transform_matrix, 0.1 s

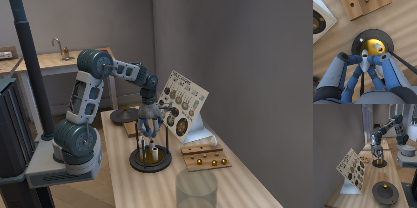R 413 92 131, 0 0 -100, -93 -38 0, 25, tips 0 -22 157, 22 0 158, 0 22 157, -21 0 158. Base. Camera 307 -974 785, 12 90 -43, 99 -15 -5
matrix: 0.379 -0.926 0.002 0.413 -0.926 -0.379 -0.001 0.092 0.002 -0.002 -1.000 0.131; gripper: 0.025; thumb: 0.000 -0.022 0.157; index: 0.022 0.000 0.158; middle: 0.000 0.022 0.157; ring: -0.021 0.000 0.158
base: 0.000 0.000 0.000

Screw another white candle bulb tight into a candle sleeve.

matrix: 0.377 -0.926 0.003 0.413 -0.926 -0.377 -0.001 0.092 0.002 -0.003 -1.000 0.124; gripper: 0.010; thumb: 0.000 -0.015 0.154; index: 0.008 -0.001 0.152; middle: 0.001 0.012 0.152; ring: -0.006 -0.001 0.151
